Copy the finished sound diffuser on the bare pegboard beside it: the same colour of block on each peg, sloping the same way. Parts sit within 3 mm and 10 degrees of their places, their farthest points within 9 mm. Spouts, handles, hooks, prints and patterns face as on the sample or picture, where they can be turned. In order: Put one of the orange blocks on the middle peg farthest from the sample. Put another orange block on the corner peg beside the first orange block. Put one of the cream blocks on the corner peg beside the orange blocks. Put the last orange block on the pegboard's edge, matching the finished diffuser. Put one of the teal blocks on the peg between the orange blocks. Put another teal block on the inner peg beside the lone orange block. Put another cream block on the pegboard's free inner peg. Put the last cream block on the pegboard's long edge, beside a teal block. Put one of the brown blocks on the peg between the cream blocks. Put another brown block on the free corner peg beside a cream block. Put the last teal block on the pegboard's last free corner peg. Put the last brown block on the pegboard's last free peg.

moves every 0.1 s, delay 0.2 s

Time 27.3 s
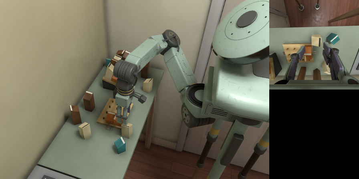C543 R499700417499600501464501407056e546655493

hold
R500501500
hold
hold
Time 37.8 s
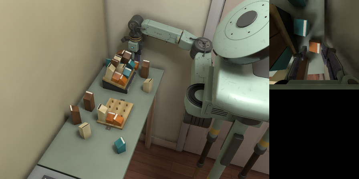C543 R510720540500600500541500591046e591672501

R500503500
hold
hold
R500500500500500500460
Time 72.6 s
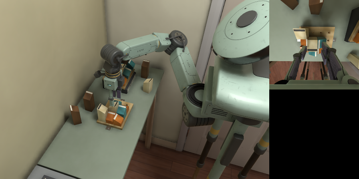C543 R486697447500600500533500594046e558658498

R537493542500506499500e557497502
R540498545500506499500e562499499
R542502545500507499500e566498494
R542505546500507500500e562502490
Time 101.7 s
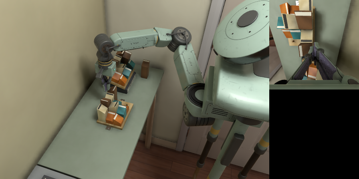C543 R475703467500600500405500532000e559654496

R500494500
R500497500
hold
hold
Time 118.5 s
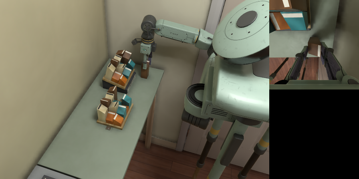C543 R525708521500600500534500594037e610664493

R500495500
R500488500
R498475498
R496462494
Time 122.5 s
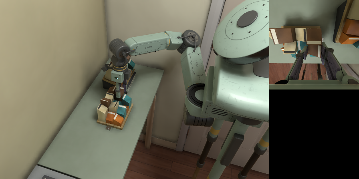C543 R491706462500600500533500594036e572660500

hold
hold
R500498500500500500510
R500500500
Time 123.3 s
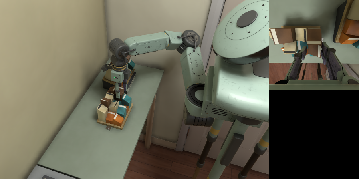C543 R491705462500600499533500594046e572659500

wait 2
R500496500
R500489500
R501475499
R504462497501500500533
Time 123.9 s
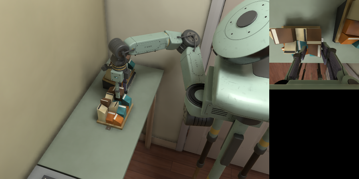C543 R491702462500600499533501594046e572659499

R511456492
R518458486
R520470484
R520482485
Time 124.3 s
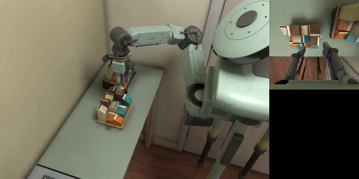C543 R495687459500600500533500594062e573651496

R514493490
R508498494
hold
hold
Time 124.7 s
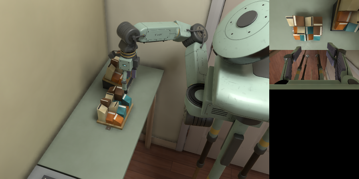C543 R501682454500600500533500594079e577648495

hold
hold
hold
hold
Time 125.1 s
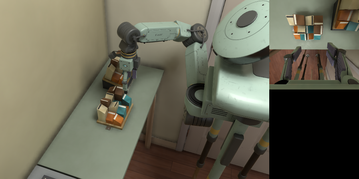C543 R501682454500600500533500594079e577648494

hold
hold
hold
hold
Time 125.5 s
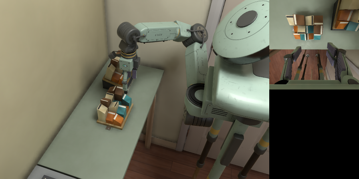C543 R501682454500600500533500594079e577648495

done
